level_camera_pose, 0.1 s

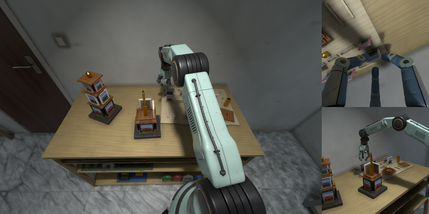R 33 585 759, 2 98 18, -49 -15 86, 32, tips 0 -24 147, 21 12 147, -21 12 146. Base. Head -34 47. Camera 764, 0 73 68, 100 0 0
R508646440502598518451485586032t500500500i500500500m500500500 B500500500 E500500

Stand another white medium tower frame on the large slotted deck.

R513650447501597523479478595032
